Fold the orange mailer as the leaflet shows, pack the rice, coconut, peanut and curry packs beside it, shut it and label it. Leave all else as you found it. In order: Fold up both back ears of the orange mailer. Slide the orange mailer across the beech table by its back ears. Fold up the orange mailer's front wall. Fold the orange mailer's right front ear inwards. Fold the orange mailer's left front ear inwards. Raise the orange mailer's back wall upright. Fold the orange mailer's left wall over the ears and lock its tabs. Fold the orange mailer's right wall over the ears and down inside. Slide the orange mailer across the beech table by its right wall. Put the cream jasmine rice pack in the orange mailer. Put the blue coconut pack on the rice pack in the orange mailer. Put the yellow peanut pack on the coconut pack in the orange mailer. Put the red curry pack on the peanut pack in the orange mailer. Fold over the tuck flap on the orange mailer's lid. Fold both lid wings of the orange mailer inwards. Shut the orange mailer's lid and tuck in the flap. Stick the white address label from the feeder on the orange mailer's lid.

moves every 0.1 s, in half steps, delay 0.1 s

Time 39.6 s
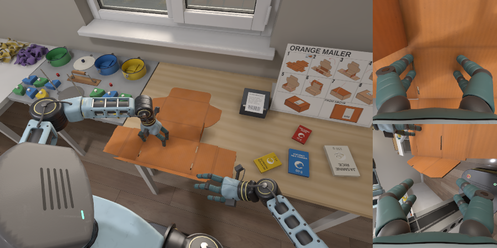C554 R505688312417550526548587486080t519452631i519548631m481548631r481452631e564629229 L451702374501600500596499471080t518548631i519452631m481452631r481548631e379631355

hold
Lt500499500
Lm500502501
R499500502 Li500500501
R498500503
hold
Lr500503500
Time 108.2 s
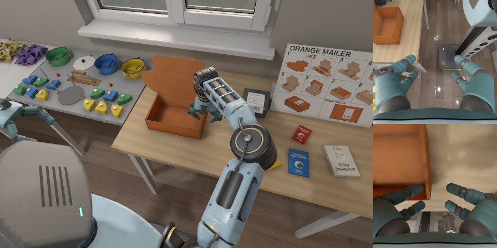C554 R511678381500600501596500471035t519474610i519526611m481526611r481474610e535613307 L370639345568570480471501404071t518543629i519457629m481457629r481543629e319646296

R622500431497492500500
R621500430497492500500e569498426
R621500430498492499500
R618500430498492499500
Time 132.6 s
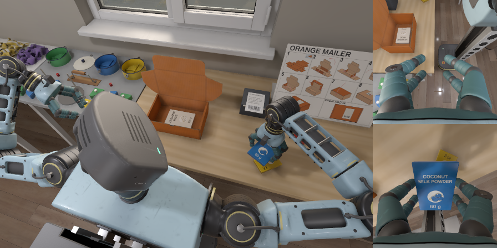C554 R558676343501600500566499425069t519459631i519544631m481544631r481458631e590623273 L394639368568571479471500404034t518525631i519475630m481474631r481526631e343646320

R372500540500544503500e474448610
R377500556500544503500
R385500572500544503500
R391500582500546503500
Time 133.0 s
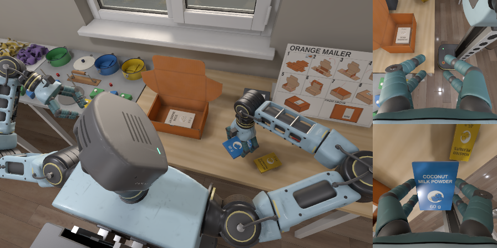C554 R534676353501600500541499409069t519459631i519544631m481544631r481458631e584613296 L394639368568571479471500404034t518525631i519475630m481474631r481526631e343646320

R396500588502546504500
R397500591503546502500
R398500592503544502500
R398500592502544501500e404490598
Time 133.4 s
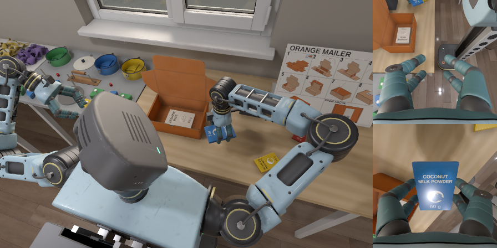C554 R517677368501600499516499401069t519459631i519544631m481544631r481458631e571610316 L394639368567571479471500404034t518525631i519475630m481474631r481526631e343646320

R398500592502546501500e397496591
R400500593503546502500e391502582
R398502592503544502500
R397502591503540502500
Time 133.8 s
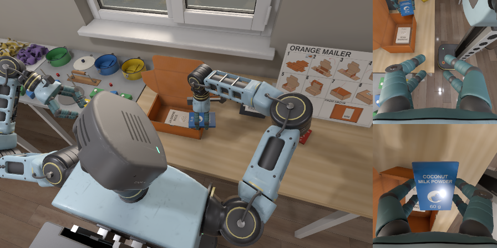C554 R500677384501600498489498401069t519459631i519544631m481544631r481458631e553610331 L394639368568571479471500404034t518525631i519475630m481474631r481526631e343646320

R394506584504532501500
R394514574504524501500
R410536556504514501500
R434558536
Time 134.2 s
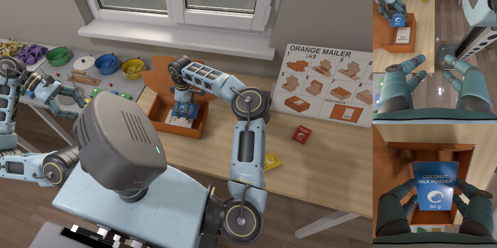C554 R485678397501600499475499403069t519459631i519544631m481544631r481458631e537613338 L394639368568571479471500404034t518525631i519475630m481474631r481526631e343646320

R464578518
R485588507
R496580499
R500564497
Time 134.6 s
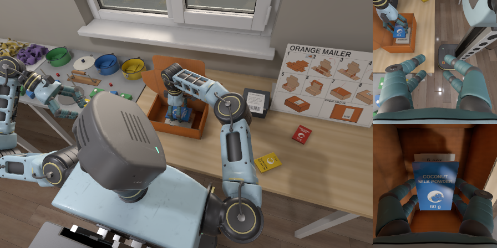C554 R479693400501600499473500404069t519459631i519544631m481544631r481458631e526623342 L394639368568571479471500404034t518525631i519475630m481474631r481526631e343646320

R500538497
hold
hold
hold
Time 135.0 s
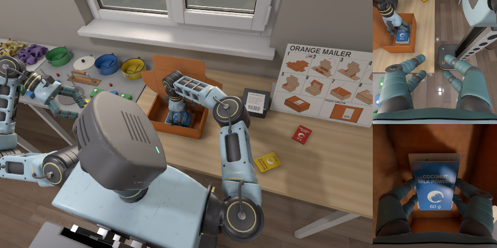C554 R478698400500600500473500404069t519459631i519544631m481544631r481458631e526626342 L394639368568571479471500404034t518525631i519475630m481474631r481526631e343646320

hold
hold
hold
R504498495
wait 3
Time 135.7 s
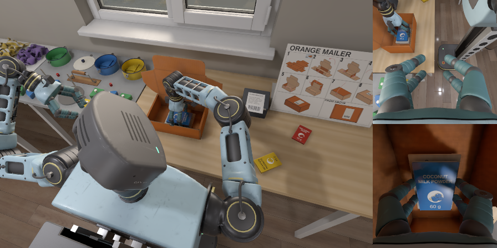C554 R479698400500600500473500404070t519458631i519544631m481544631r481457631e526625342 L394639368568571479471500404034t518525631i519475630m481474631r481526631e343646320

hold
Rt500508500i500487500m500487500r500512500
Rt501500500i500499500m500499500r500499500
Rt500498500i500502500m500502500r500498500
Rt500496500i500504500m500504500r500496500
Rt499491500i500508500m500508500r500492500
Rt500491500i500508500m500508500
Rt500495500i500503500m500503500r500495500
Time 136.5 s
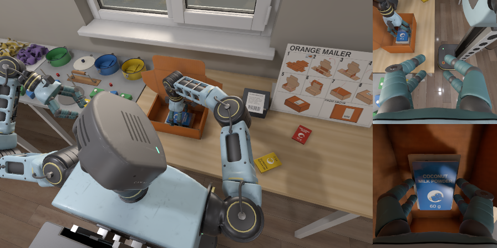C554 R479698400500600500473500404082t519451631i519550631m481549632r481452631e526625342 L394639368568571479471500404034t518525631i519475630m481474631r481526631e343646320

hold
R502478497
R502438497
R509406494t500504500i500496500m500497500r500504500
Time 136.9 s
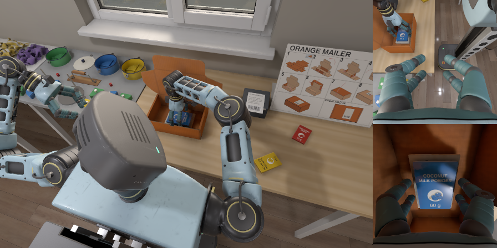C554 R479696400500600500473500404087t519448631i519551631m481551631r481449631e526625342 L394639368568571479471500404034t518525631i519475630m481474631r481526631e343646320

R520392490t500511501i500485501m500485501r500515501
R545408476t500505501i500494501m500494501r500506501
R577438459t500499500i500502499m500501499r500498499
R603466444i500506499m500506499r500493499
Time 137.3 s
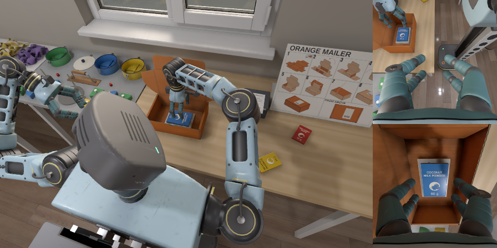C554 R485679397500600501473501404073t519455632i519544632m481544632r481457632e535614339 L394639368568571479471500404034t518525631i519475630m481474631r481526631e343646320

R614484432e617466452
R617494424e614472442
R617498422t500499500
R615500420497496500500
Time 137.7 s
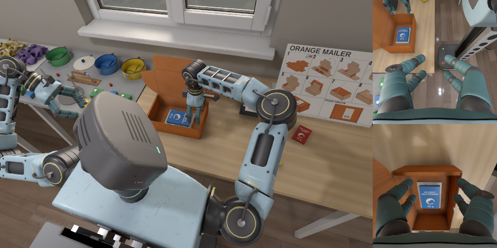C554 R502677387500600501473501404080t519452631i519548631m481548631r481451631e551610332 L394639368568571479471500404034t518525631i519475630m481474631r481526631e343646320

R614500422497488500500
R615502420496478499500
R615502420497468498500
R615502420498462499500
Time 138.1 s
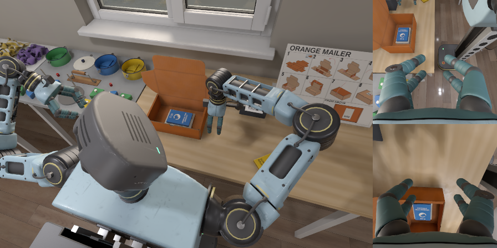C554 R523677373500600501483501401081t519451631i519548631m481549631r481451631e573610315 L394639368568571479471500404034t518525631i519475630m481474631r481526631e343646320

R615500420498458499500e572516394
R615502420498458499500
R613502419498456499500
R613504419497456498500
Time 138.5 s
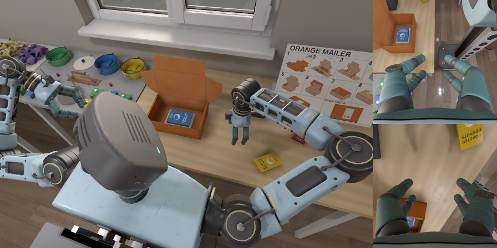C554 R542677360500600501508501400081t519451631i519548631m481549631r481451631e585614295 L394639368568571479471500404034t518525631i519475630m481474631r481526631e343646320

R614502422497456498500
R611502422497462498500
R606502426498470499500
R586502439498478499500
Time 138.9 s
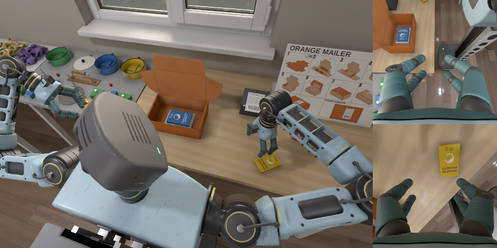C554 R561677347499600501530501405081t519451631i519548631m481549631r481451631e590622275 L394639368568571479471500404034t518525631i519475630m481474631r481526631e343646320

R561502458498486499500
R532502476
hold
hold
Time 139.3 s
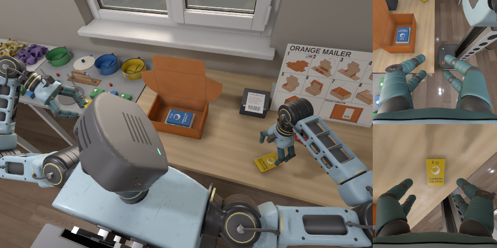C554 R569677342499600500536501407081t519451631i519548631m481549631r481451631e590626268 L394639368568571479471500404034t518525631i519475630m481474631r481526631e343646320

hold
hold
R504532495
R505566496
R508590496
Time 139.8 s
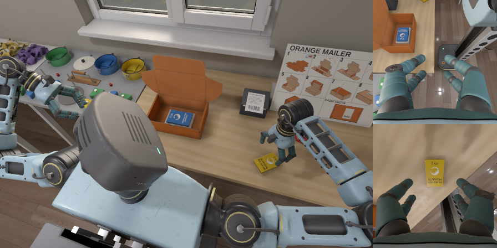C554 R569680341500600500536500407081t519451631i519548631m481549631r481451631e590627268 L394639368568571479471500404034t518525631i519475630m481474631r481526631e343646320

R508592496
R505580496
R502566497
R501554498
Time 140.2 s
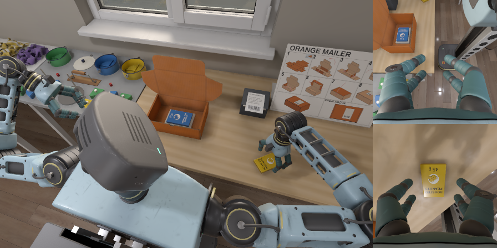C554 R570694341500600499536500407081t519451631i519549631m481549631r481451631e590629268 L394639368568571479471500404034t518525631i519475630m481474631r481526631e343646320

R500548497
R500532497
R500516497
hold
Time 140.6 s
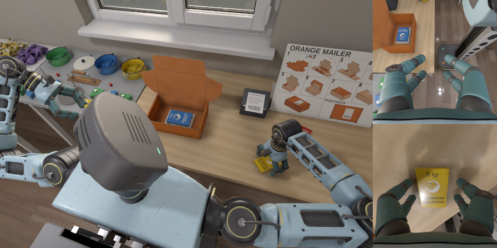C554 R570703341500600500536500407081t519451631i519549631m481549631r481451631e590630269 L394639368568571479471500404034t518525631i519475630m481474631r481526631e343646320

Rt500505500i500495500m500496500r500505500
hold
Rt500505500i500495500m500496500
Rt500505500i500495500m500496500r500505500
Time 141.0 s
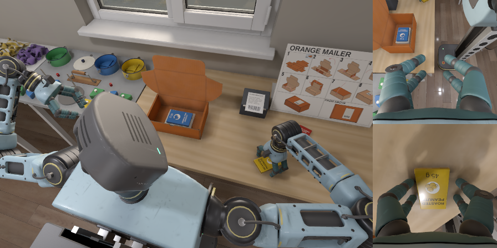C554 R570703341500600500536500407073t519456631i519544631m481545631r481455631e590630269 L394639368568571479471500404034t518525631i519475630m481474631r481526631e343646320

Rt500505500i500495500m500495500r500505500
Rt500505500i500495500r500505500
Rt500505500i500495500m500495500r500505500
Rt500505500i500495500m500495500r500505500
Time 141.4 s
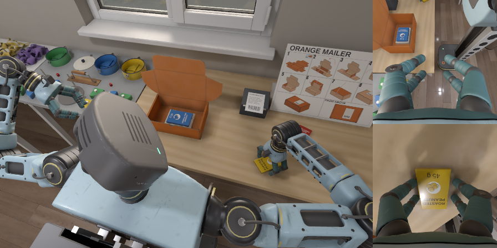C554 R570703341500600500536500407062t519461631i519539631m481541631r481460631e590630269 L394639368568571479471500404034t518525631i519475630m481474631r481526631e343646320

Rt500505500i500495500m500495500r500505500
Rt500505500i500495500m500495500r500505500
Rt500499500i500499500m500495500r500505500
Rt500503500i500495500
Rt500509498i500485498m500486498r500513498
Rt500516497i500476495m500477495r500522495
Rt500516496i500475494m500475494r500524494
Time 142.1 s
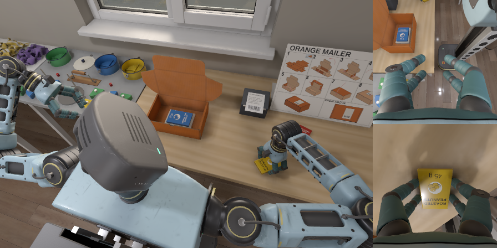C554 R570703341500600500536500407054t519466630i519536631m481536631r481465631e590630269 L394639368568571479471500404034t518525631i519475630m481474631r481526631e343646320

Rt500515497m500476495
Ri500475495r500523495
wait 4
R498500499
hold
hold
R500470500
R498438499
R493402500500504500500
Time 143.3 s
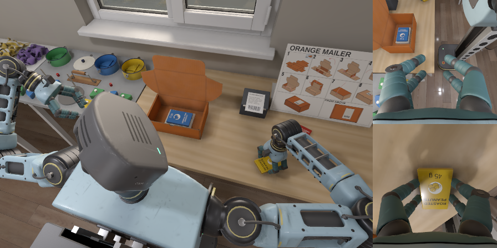C554 R570699341500600500536500407054t519466630i519536631m481536631r481465631e590630269 L394639368568571479471500404034t518525631i519475630m481474631r481526631e343646320

R481384499500510500500
R457390501500516500500
R429410503500520500500
R398442507497522500500e498458558
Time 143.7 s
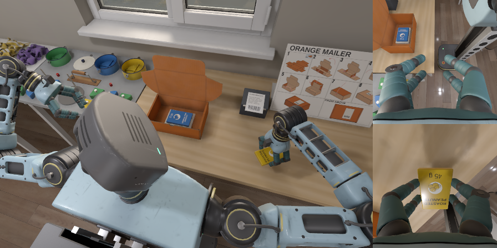C554 R564681342500600501529501404054t519466630i519536631m481536631r481465631e590627269 L394639368568571479471500404034t518525631i519475630m481474631r481526631e343646320

R378468515497524500500e494452580
R370486529499524502500e485448603
R372494543499524502500e475448616
R379498560500522503500
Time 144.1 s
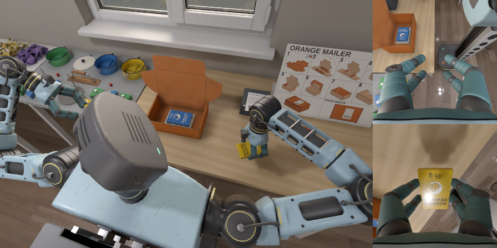C554 R546677345501600500517500401054t519466630i519536631m481536631r481465631e589620280 L394639368568571479471500404034t518525631i519475630m481474631r481526631e343646320

R387500576500522503500
R392500587500522503500
R396500592500524503500
R396500592503524502500
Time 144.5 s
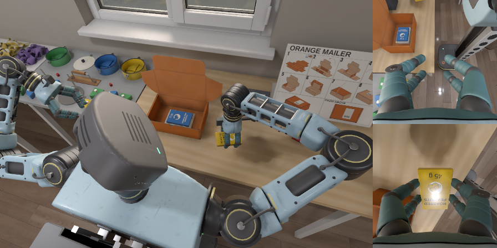C554 R525677361501600499502499400054t519466630i519536631m481536631r481465631e578612308 L394639368567571479471500404034t518525631i519475630m481474631r481526631e343646320

R397500593503524502500e411486606
R397500593503524502500
R399500595503524502500
R399500595503522502500
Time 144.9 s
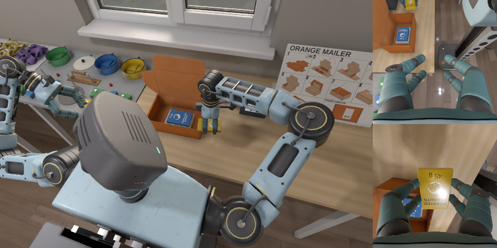C554 R508677377501600499488499401054t519466630i519536631m481536631r481465631e563611325 L394639368568571479471500404034t518525631i519475630m481474631r481526631e343646320

R397500593503522502500
R395504589502522501500
R394508584504520501500
R399522570504514501500
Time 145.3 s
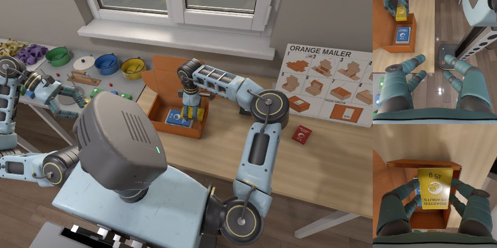C554 R491677393500600498476498403054t519466630i519536631m481536631r481465631e542614337 L394639368567571479471500404034t518525631i519475630m481474631r481526631e343646320

R410538553
R439562532
R469580515
R490578503
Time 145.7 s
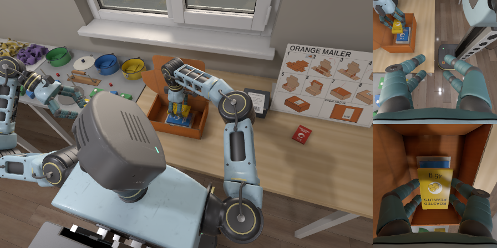C554 R479686400500600499473499404054t519466630i519536631m481536631r481465631e527621342 L394639368568571479471500404034t518525631i519475630m481474631r481526631e343646320

R498564499
R500540497
hold
hold
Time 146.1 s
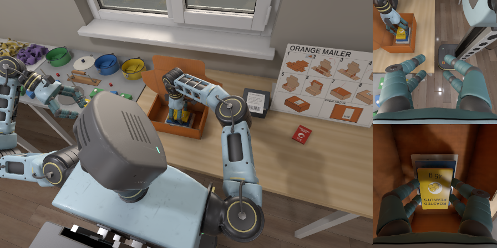C554 R479695400500600500473500404054t519466630i519536631m481536631r481465631e527625342 L394639368568571479471500404034t518525631i519475630m481474631r481526631e343646320

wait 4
R502498497
hold
hold
hold
Rt500507499i500487498m500488498r500512498
Rt501500500i500501500m500499500r500499500
Rt500498500i500502500m500502500r500498500
Rt500496500i500504500m500504500r500496500
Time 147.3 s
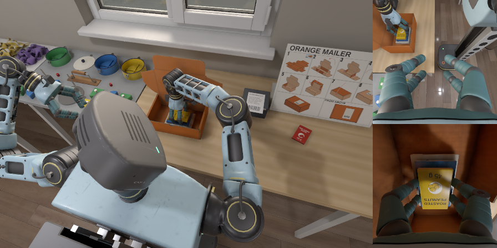C554 R479695400500600500473500404057t519464631i519538631m481537631r481463631e527625342 L394639368568571479471500404034t518525631i519475630m481474631r481526631e343646320

Rt499492500i500507500m500508500r500492500
Rt500492500i500507500
Rt500495500i500504500m500504500r500495500
Ri500501500
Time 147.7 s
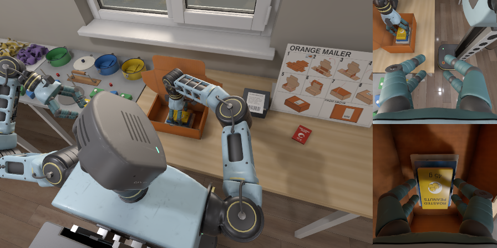C554 R479695400500600500473500404071t519457631i519544631m481544631r481457631e527625342 L394639368568571479471500404034t518525631i519475630m481474631r481526631e343646320

R502474497t500497500i500502500m500503500r500497500
R502434497r500497500
R516406492
R540406482m500501500
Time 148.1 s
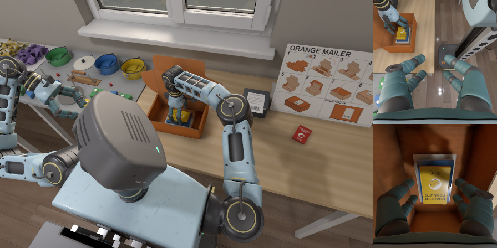C554 R479687400500600500473500404075t519454631i519545631m481546631r481454631e528621341 L394639368568571479471500404034t518525631i519475630m481474631r481526631e343646320

R572428469500496500500i500501500
R600454454498486499500
R619476446498476499500e617470454
R626490439497468500500e618478447
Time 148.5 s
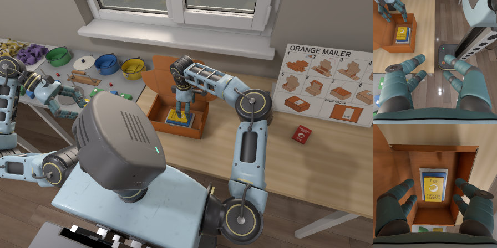C554 R494677394500600501479501402076t519453631i519546631m481546631r481454631e544614336 L394639368568571479471500404034t518525631i519475630m481474631r481526631e343646320

R628496437497464500500
R629500438497462500500
R631500442498462499500
R634502449498462499500
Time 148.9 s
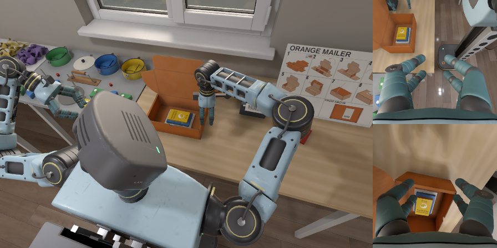C554 R515677384500600501500501400076t519453631i519546631m481546631r481454631e564612325 L394639368568571479471500404034t518525631i519475630m481474631r481526631e343646320

R636500456498462499500
R639502465498460499500
R640502474498460499500
R642502482498460499500
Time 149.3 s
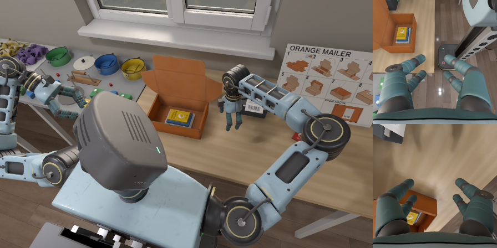C554 R538677378499600501523501403076t519453631i519546631m481546631r481454631e577615312 L394639368568571479471500404034t518525631i519475630m481474631r481526631e343646320

R641502486498462499500e537512443
R641502489500462497500
R641502489500462497500
R641500489500462497500
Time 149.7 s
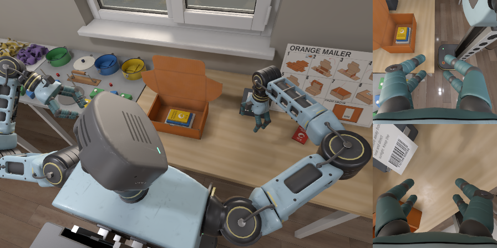C554 R562677376499600500545501410076t519453631i519546631m481546631r481454631e583618302 L394639368568571479471500404034t518525631i519475630m481474631r481526631e343646320

R641502489500462497500
R641500489500462497500
R641502489501460498500
R641502489501460498500
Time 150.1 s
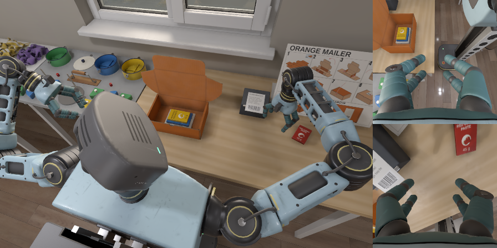C554 R585677375499600500564500423076t519453631i519546631m481546631r481454631e585620298 L394639368568571479471500404034t518525631i519475630m481474631r481526631e343646320

R637502489501466498500
R630502491500474497500
R606500493500484497500
R571500495500490497500
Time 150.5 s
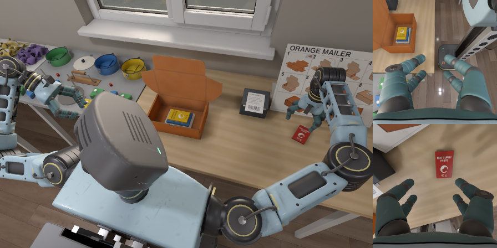C554 R607677374499600500576501435076t519453631i519546631m481546631r481454631e584622301 L394639368568571479471500404034t518525631i519475630m481474631r481526631e343646320

R538500495
R517500497
hold
R502500497501500498500
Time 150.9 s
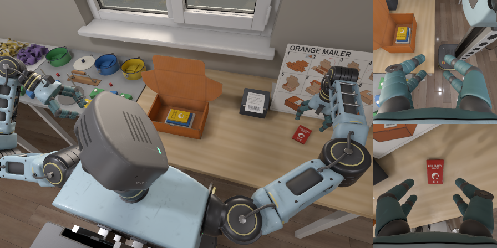C554 R612677373500600500577500436076t519453631i519546631m481546631r481454631e584623302 L394639368568571479471500404034t518525631i519475630m481474631r481526631e343646320

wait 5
R498498499
hold
hold
R498500499
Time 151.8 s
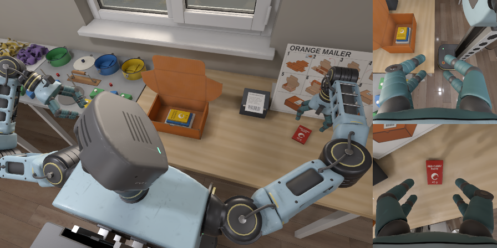C554 R612677373500600500577500437076t519453631i519546631m481546631r481454631e584623302 L394639368568571479471500404034t518525631i519475630m481474631r481526631e343646320

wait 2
R500532500e498504506
R502566501
R503590502
R503592502
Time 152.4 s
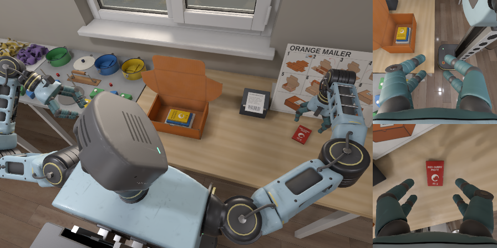C554 R612682374500600500577500437076t519453631i519546631m481546631r481454631e584624303 L394639368568571479471500404034t518525631i519475630m481474631r481526631e343646320

R503580500
R501564498
R501554498
R500548497
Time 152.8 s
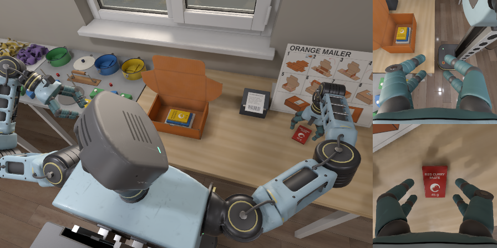C554 R613698374500600500577500437076t519453631i519546631m481546631r481454631e583630305 L394639368568571479471500404034t518525631i519475630m481474631r481526631e343646320

R500532497
R498516499
hold
Rt500506500i500495500m500495500r500505500
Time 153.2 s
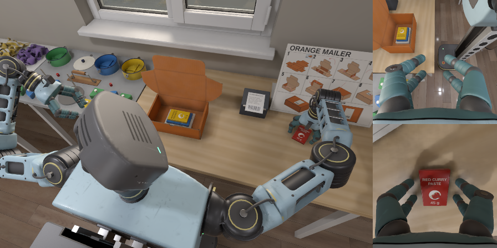C554 R613703374500600500577500437076t519453631i519546631m481546631r481454631e583632305 L394639368568571479471500404034t518525631i519475630m481474631r481526631e343646320

hold
Rt500506500r500505500
Rt500506500i500495500m500495500r500505500
Rt500506500i500495500m500495500r500505500
